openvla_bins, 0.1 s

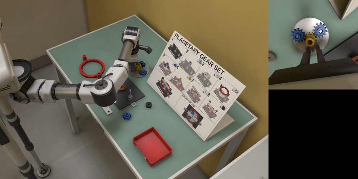R -11 -113 1488, -1 65 76, 9 76 -65, 20. Base. Camera 1932, 0 -65 -76

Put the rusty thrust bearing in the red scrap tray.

128 123 122 128 128 128 47 128 128 128
